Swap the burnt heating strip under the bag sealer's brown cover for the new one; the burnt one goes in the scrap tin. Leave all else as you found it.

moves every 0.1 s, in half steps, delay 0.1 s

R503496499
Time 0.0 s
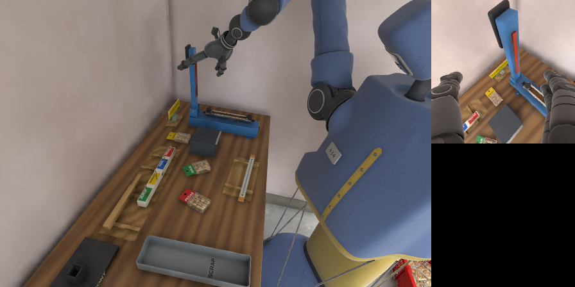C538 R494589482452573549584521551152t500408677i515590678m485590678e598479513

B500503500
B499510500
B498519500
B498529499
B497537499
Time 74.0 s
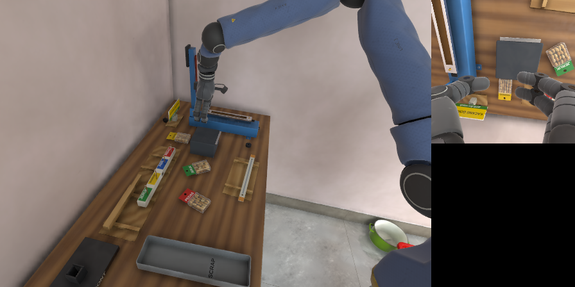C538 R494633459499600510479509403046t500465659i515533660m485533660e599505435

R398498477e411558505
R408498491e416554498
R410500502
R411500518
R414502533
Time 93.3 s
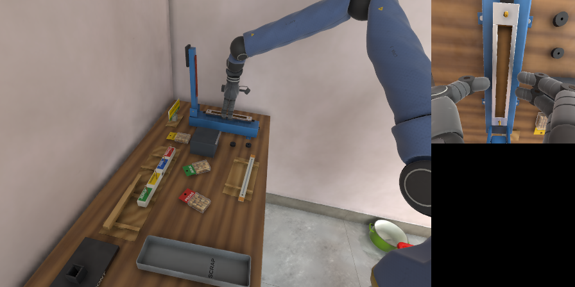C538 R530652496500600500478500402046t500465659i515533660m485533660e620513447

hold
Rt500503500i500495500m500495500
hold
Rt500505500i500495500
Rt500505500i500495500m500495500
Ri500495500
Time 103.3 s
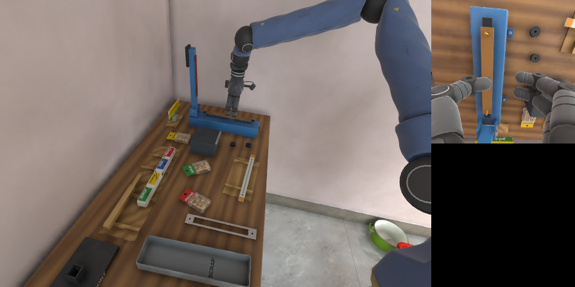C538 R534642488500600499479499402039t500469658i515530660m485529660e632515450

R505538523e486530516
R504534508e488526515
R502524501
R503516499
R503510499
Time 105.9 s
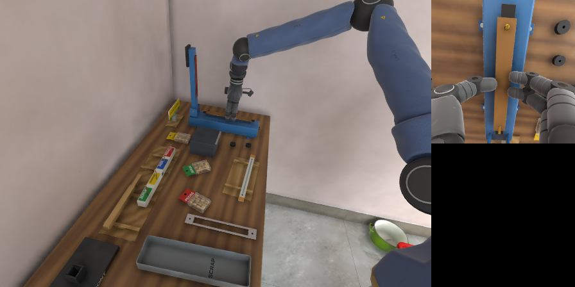C538 R535653495500600500479500402019t500478658i515519660m485519660e630521454

R503462499m500497499
R503450499
R501444485
R499442461
R497454429
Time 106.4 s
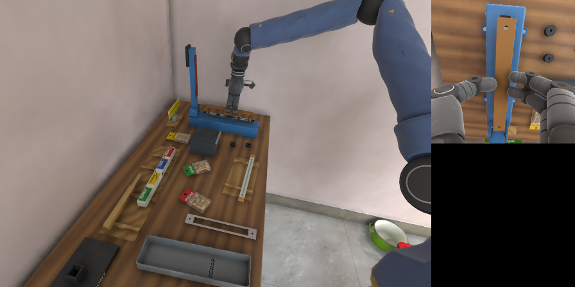C538 R534642493500600501479501402018t500478658i515519660m485519660e631516451

R493474398
R492488383
R491496380
R492498378e498500499
R493498377e494502500
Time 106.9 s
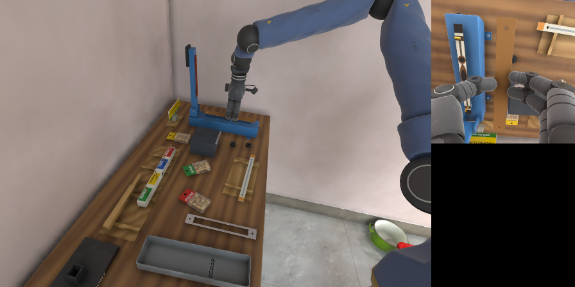C538 R532638461500600501479501402018t500478658i515519660m485519660e636511448

R492498378e488506504
R492498378e483508505
R492498378e477510505
R493498377e471510505
R493498377t500503499m500497499e463508504
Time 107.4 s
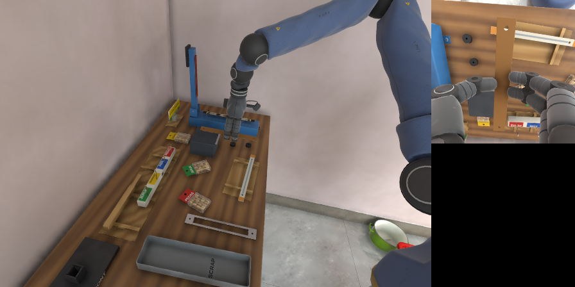C538 R530637431500600502479502402018t500478658i515519660m485519660e632510447

R492498378e458506500
R492498378497500501500e451504495
R491496376e446500492
R491496376e440496483
R492498378e437492476
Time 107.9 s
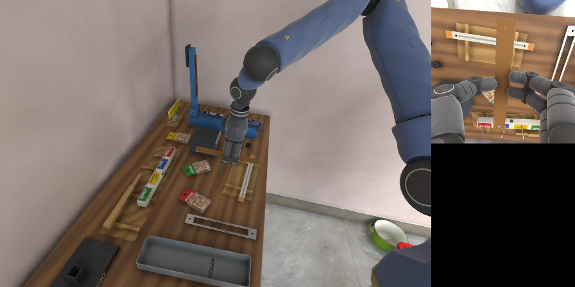C538 R527637393500600502479502402018t500478658i515519660m485518660e615508442

R492498378e433486468
R493496377e429480460
R491500376e425480453
R492508378e422482449
R493532394e417496454
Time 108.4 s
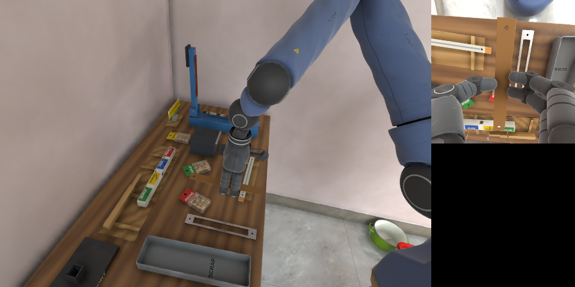C538 R525639360500600502479502402018t500478659i515519660m485518660e594499427

R494566421e412518467
R496588452e415538483
R497590480e432548500
R500576494e451546508
R503558499e464538511
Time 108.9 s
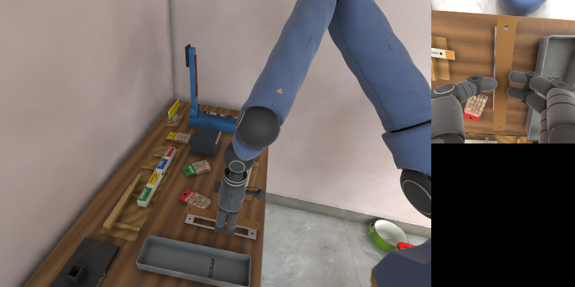C538 R523658349500600502479502402018t500478659i515519660m485518660e575504419

R503542499e473530510
R501530498e480524508
R501522498e483520505
R501514498e490514505
R503508499e494512506
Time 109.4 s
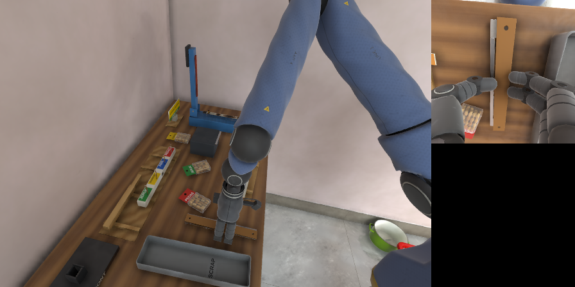C538 R523669348500600501479501402018t500478659i515519660m485518660e567511419

R503504499e497510508
Re498506506
hold
hold
hold
Rt500502499i500499500m500499499
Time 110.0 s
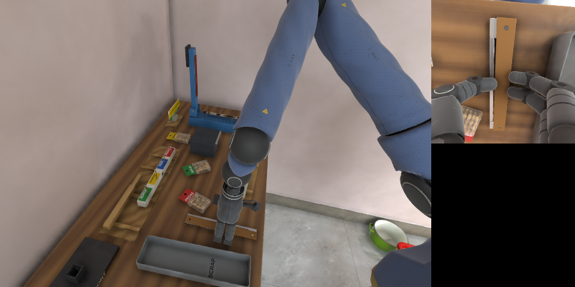C538 R523670349500600501479501402018t500478658i515519660m485519660e566511419

R503496499t500501500i500499500m500499500
R503494499t500498500i500502500m500502500
Rt500497500i500503500m500503500
R503494499t500495500i500505500m500505500
R501494498
R501492498t500499500i500503500m500503500
R503486499m500502500
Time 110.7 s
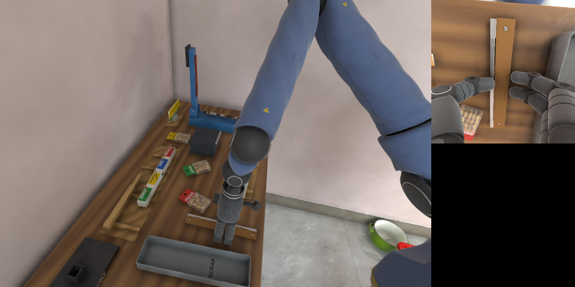C538 R523669349500600501479501402027t500473659i515523660m485523660e567511419

R503474499
R503464499
R503450499
R504438499
R502422505
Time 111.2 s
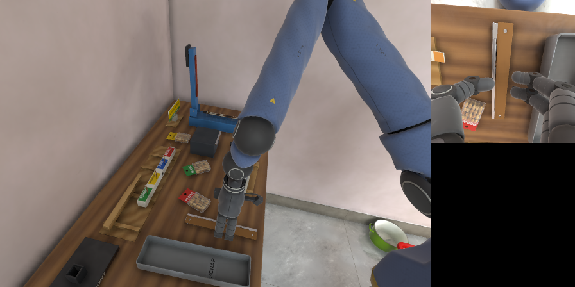C538 R523659349499600501479501402028t500474659i515524660m485524660e575505420

R503414520
R506422555
R509442590
R510468611
R511490620e579532564
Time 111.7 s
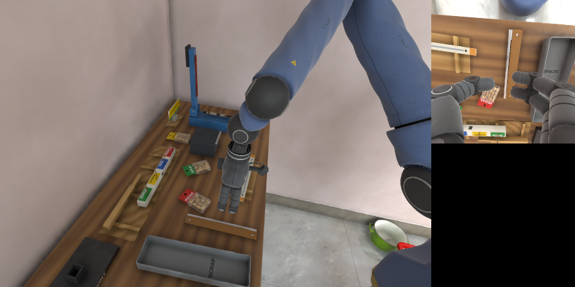C538 R525641364499600500479500402028t500474659i515524660m485525660e598505434

R512498623e576532556
R513498621e571530546
R513498621e567526538
R512498623e563520531
R511498625e557512520
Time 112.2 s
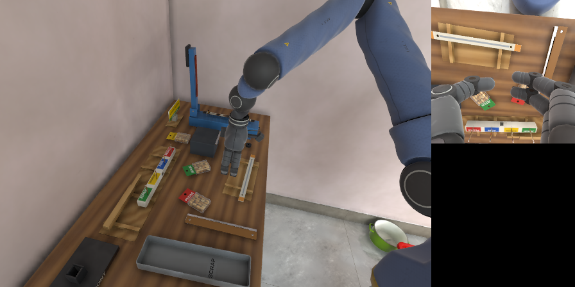C538 R527640397499600499479499402028t500474659i515524660m485525660e620513447

R511498625e550506513
R513498625e544502509
R514498624e537500504
R513500625e529500502
R513498625e521498501
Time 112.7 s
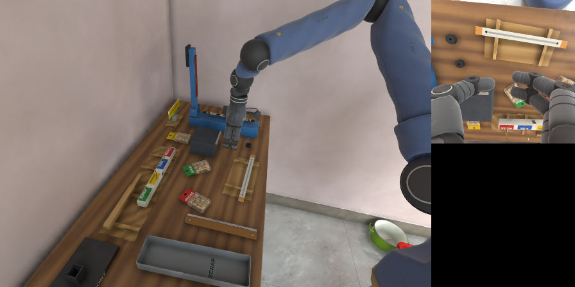C538 R530640431500600499479499402028t500474659i515524660m485525660e633514450

R513498625e513498500
R512498623
R511498625
R514496624
R514498624
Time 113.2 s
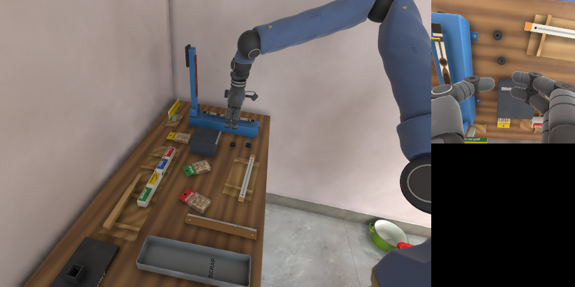C538 R532641466500600499479499402028t500474659i515524660m485525660e636514450

R513502621
R510514603
R509528582
R507538551
R504538525
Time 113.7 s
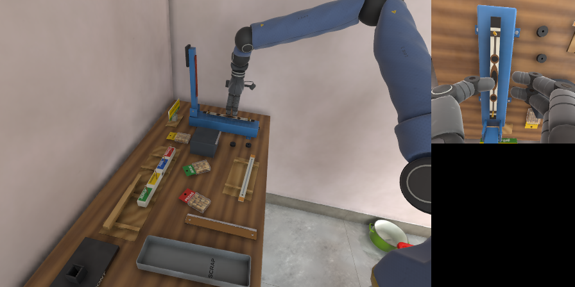C538 R534645493500600499479499402028t500474659i515524660m485525660e632519453

R504532508
R502526501e487518508
R503516499
R503510499
R503506499
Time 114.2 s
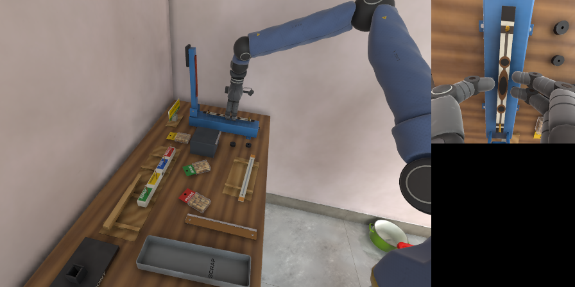C538 R535653495500600500479500402028t500474659i515524660m485525660e630522454

R503502499
hold
hold
Rt500505500i500496500m500495500
Rt500506500i500495500
Ri500495500m500495500
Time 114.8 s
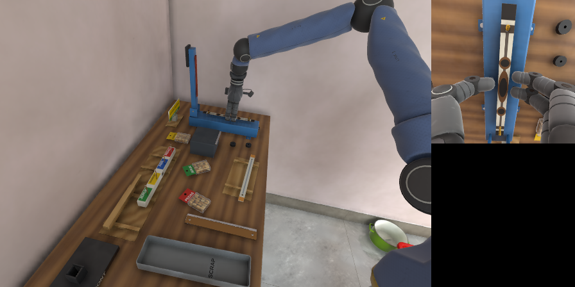C538 R535654495500600500479500402024t500476659i515523660m485522660e630522454

Rt500503500i500495500m500495500
Rt500502500i500495500m500495500
Rt500503500i500495500m500495500
Rt500503500i500499500m500495500
Rt500504500m500500499
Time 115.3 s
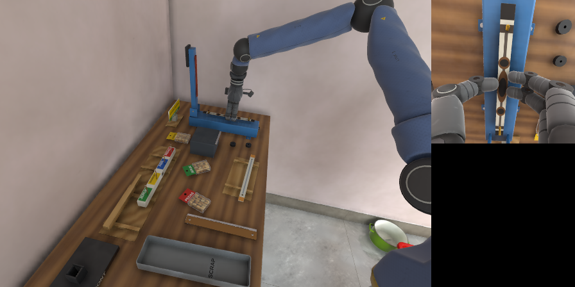C538 R535654495500600500479500402012t500481659i515516661m485516661e630522454

Rt500500499i500498499m500498499
Rt500502498i500497498m500497498
Rt500501498
R503494499i500497499
R503488499
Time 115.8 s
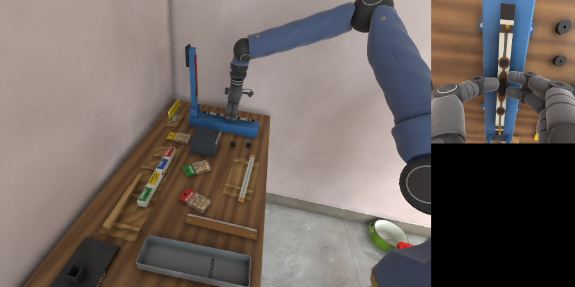C538 R535654495500600500479500402012t500482658i515516660m485516660e630522454

R503478499
R503470499
R503456499
R502446494
R499442474
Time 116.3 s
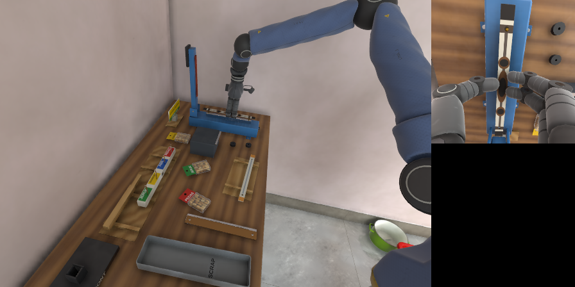C538 R535649495500600501479501402012t500481658i515516660m485515660e631519453

R493444447
R486460412
R482480388
R481492379
R482496377
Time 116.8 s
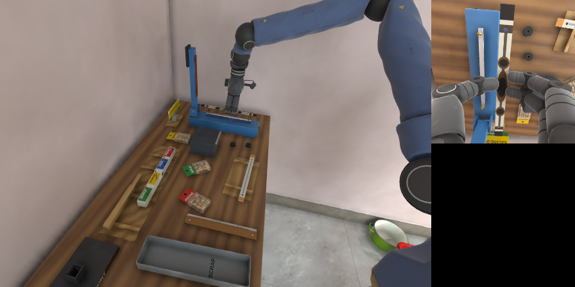C538 R532637478500600501479501402012t500481658i515515660m485515660e634512449

R481498374e484504503
R480498376e476504502
R480498376e473508503
R482498377e469510504
R481498379e461510501
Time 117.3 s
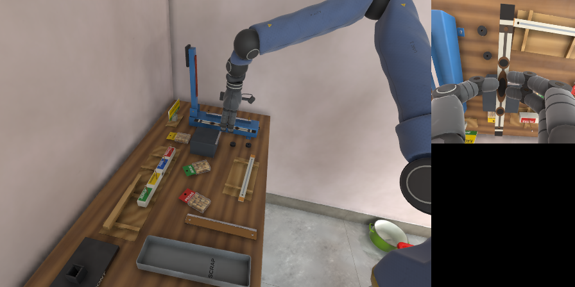C538 R525637440500600502479502402012t500481658i515515660m485515660e629512448

R482498377e456508499
R481498379e450508497
R480496376497498501500e444504491
R480498376e438498484
R480498376e434494477
